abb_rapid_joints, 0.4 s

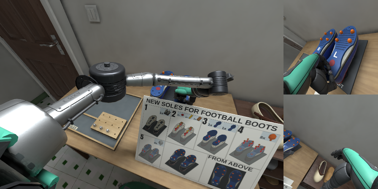R joints -2 128 37 88 117 -77 21, 480 -335 551, 0 0 -100, 100 0 0, 96, tips 15 -12 123, 21 106 124, 4 106 125, -13 107 122, -28 104 102. L joints 85 4 -91 76 47 -103 118, 537 -28 133, 1 -1 -100, -68 -74 0, 6, tips 18 -31 107, 18 -61 108, 7 -44 74, -10 -40 66, -21 -39 59. Torso joints 259. Base. Head 20 39. Camera 128 29 554, 66 27 -71, 34 -94 -4
T_ROB_R: MoveAbsJ [-1.8,128.2,36.8,88.2,117.3,-77.4,20.6], vmax, fine, tool0;
T_ROB_R: g_MoveTo 96.0;
T_ROB_R: Set_thumb [14.9,-12.0,123.1];
T_ROB_R: Set_index [21.1,105.6,124.2];
T_ROB_R: Set_middle [4.0,106.3,125.3];
T_ROB_R: Set_ring [-12.5,106.7,121.6];
T_ROB_R: Set_little [-28.1,104.4,102.2];
T_ROB_L: MoveAbsJ [85.2,3.5,-91.4,75.7,47.2,-103.1,117.7], vmax, fine, tool0;
T_ROB_L: g_MoveTo 6.3;
T_ROB_L: Set_thumb [17.7,-31.2,106.6];
T_ROB_L: Set_index [18.0,-61.5,107.7];
T_ROB_L: Set_middle [6.6,-43.6,73.9];
T_ROB_L: Set_ring [-10.3,-40.3,66.4];
T_ROB_L: Set_little [-21.1,-39.3,59.5];
Set_torso [258.6];
Set_base [0.0,0.0,0.0];
Set_head [20.0,39.0];

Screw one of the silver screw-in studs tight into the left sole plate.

T_ROB_R: MoveAbsJ [-1.8,128.2,36.7,88.4,117.2,-77.3,20.8], vmax, fine, tool0;
T_ROB_L: MoveAbsJ [86.5,11.0,-93.5,86.0,44.8,-92.7,104.3], vmax, fine, tool0;
T_ROB_L: g_MoveTo 2.3;
T_ROB_L: Set_thumb [17.8,-35.1,104.0];
T_ROB_L: Set_index [18.6,-55.2,105.1];
T_ROB_L: Set_middle [6.6,-43.6,72.4];
T_ROB_L: Set_ring [-10.3,-40.3,64.4];
T_ROB_L: Set_little [-20.9,-39.3,58.5];
Set_base [0.1,-0.1,0.0];
